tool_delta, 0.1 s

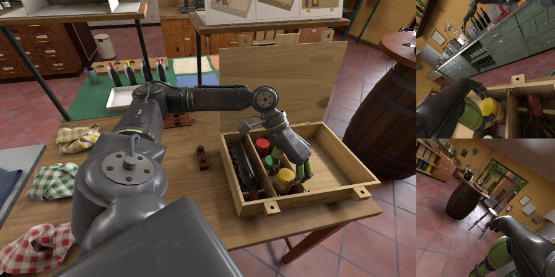R 568 309 -223, 31 91 27, 68 -41 61, 96, tips 15 -12 123, 21 106 124, 4 106 125, -13 107 122, -28 104 102. L 220 434 290, 11 99 -11, -66 16 73, 39, tips 15 -20 124, 24 -72 125, 6 -75 125, -10 -43 56, -22 -41 50. Base. Head 55 45. Camera 536, 0 71 71, 100 0 0

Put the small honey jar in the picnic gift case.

R500500500500500500500t500500500i500500500r500500500 L502501505500500500486t501477494i499512497m500510497r500500500l501500501 B500500500
